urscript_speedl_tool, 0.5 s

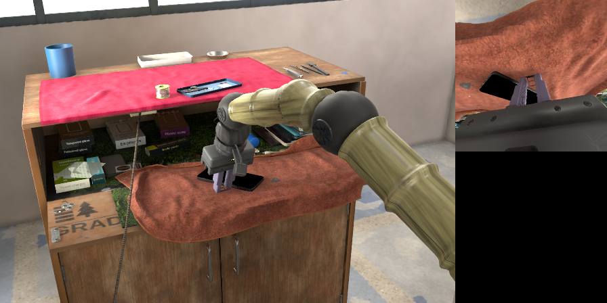R -28 529 1008, -16 94 31, -88 0 -47, 18. Camera 555, -1 40 92, 100 3 0

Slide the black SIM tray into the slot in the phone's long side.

speedl(in_tool([0.028, -0.011, -0.007, 0.48, 0.00, 1.31]), a=5)
rq_move(219)
